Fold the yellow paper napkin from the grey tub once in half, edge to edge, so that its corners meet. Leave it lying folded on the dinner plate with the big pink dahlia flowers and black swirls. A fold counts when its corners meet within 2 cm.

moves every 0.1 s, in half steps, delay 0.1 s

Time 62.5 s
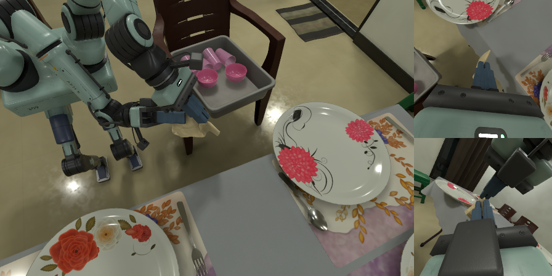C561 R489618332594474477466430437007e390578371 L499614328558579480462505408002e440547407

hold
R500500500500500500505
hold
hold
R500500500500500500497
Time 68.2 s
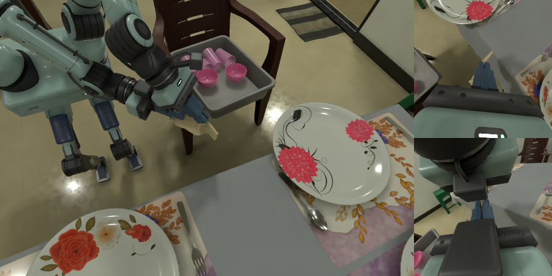C561 R488615333593513466465505406007e375562366 L499614328558579480462505408002e440547407

hold
hold
hold
hold
hold
hold
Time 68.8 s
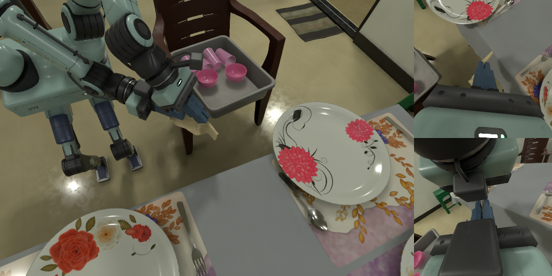C561 R488615333593513466465505406007e375562366 L499614328558579480462505408002e440547407

hold
hold
hold
hold
hold
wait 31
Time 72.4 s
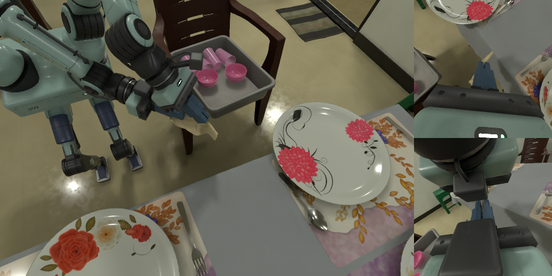C561 R488615333593513466465505406007e375561366 L499614328558579480462505408002e440547407

R500500500500500500510
R500500500500500500504
hold
hold
R500502498500500500497
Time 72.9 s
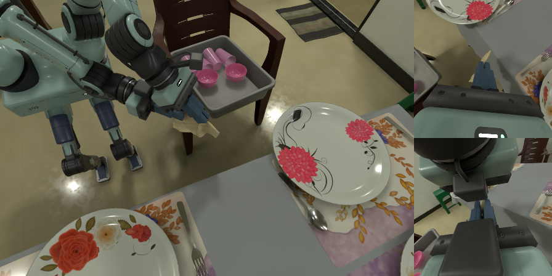C561 R488615333593513466465505406011e375561366 L499614328558579480462505408002e440547407

R500506498500498498500
R500510498500498496503
R500516500499498492500
R500522500497498492500e516518497
R500524502497498492500
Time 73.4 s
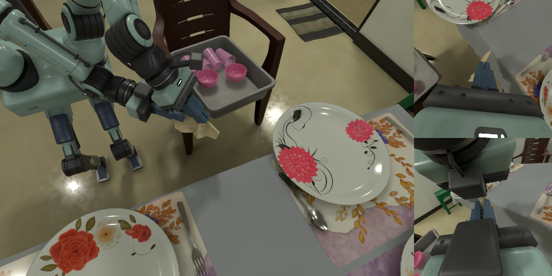C561 R488617333594510467466505406009e376563364 L499614328558579480462505408002e440547407

R500522500497500492500
R500514500
hold
hold
hold
